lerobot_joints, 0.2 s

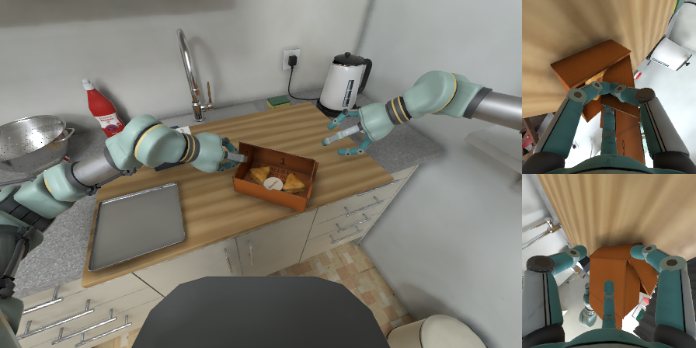R joints 101 55 -105 92 -69 55 1, 584 -208 155, 28 65 -71, -93 1 -35, 72, tips 0 -44 146, 38 22 146, -38 22 146. L joints 63 42 -60 123 -142 74 59, 528 60 135, 50 -59 -64, 86 25 44, 1, tips 0 8 146, 6 -2 146, -10 -6 147. Torso joints 402. Base. Head 0 47. Camera 105 -2 527, 68 0 -73, 0 -100 0
{"right_j1.pos": 100.6, "right_j2.pos": 54.7, "right_j3.pos": -104.8, "right_j4.pos": 91.7, "right_j5.pos": -69.1, "right_j6.pos": 55.1, "right_j7.pos": 0.9, "right_grip.pos": 51, "right_thumb_x.pos": 0.0, "right_thumb_y.pos": -44.3, "right_thumb_z.pos": 146.2, "right_index_x.pos": 37.7, "right_index_y.pos": 21.8, "right_index_z.pos": 146.4, "right_middle_x.pos": -37.9, "right_middle_y.pos": 22.1, "right_middle_z.pos": 146.5, "left_j1.pos": 62.7, "left_j2.pos": 42.5, "left_j3.pos": -59.5, "left_j4.pos": 122.9, "left_j5.pos": -141.9, "left_j6.pos": 74.1, "left_j7.pos": 58.9, "left_grip.pos": 1, "left_thumb_x.pos": 0.0, "left_thumb_y.pos": 7.8, "left_thumb_z.pos": 145.9, "left_index_x.pos": 6.2, "left_index_y.pos": -1.5, "left_index_z.pos": 146.3, "left_middle_x.pos": -10.1, "left_middle_y.pos": -6.2, "left_middle_z.pos": 146.5, "t1.pos": 402.5, "forward.pos": 0.0, "left.pos": 0.0, "turn_left.pos": 0.0, "pan.pos": 0.0, "tilt.pos": 46.9}

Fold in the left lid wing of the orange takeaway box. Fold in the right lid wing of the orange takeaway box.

{"right_j1.pos": 95.2, "right_j2.pos": 41.3, "right_j3.pos": -100.5, "right_j4.pos": 71.4, "right_j5.pos": -62.2, "right_j6.pos": 69.3, "right_j7.pos": -22.4, "right_grip.pos": 51, "right_thumb_x.pos": 0.0, "right_thumb_y.pos": -44.9, "right_thumb_z.pos": 146.3, "right_index_x.pos": 38.2, "right_index_y.pos": 21.7, "right_index_z.pos": 146.2, "right_middle_x.pos": -38.0, "right_middle_y.pos": 22.2, "right_middle_z.pos": 146.4, "left_j1.pos": 62.6, "left_j2.pos": 42.5, "left_j3.pos": -59.4, "left_j4.pos": 122.8, "left_j5.pos": -141.8, "left_j6.pos": 73.9, "left_j7.pos": 58.9, "left_grip.pos": 0, "left_thumb_x.pos": 0.0, "left_thumb_y.pos": 1.8, "left_thumb_z.pos": 142.9, "left_index_x.pos": -3.8, "left_index_y.pos": 2.5, "left_index_z.pos": 141.3, "left_middle_x.pos": -1.1, "left_middle_y.pos": -1.2, "left_middle_z.pos": 141.5, "t1.pos": 402.4, "forward.pos": 0.0, "left.pos": 0.0, "turn_left.pos": 0.0, "pan.pos": -0.2, "tilt.pos": 46.9}
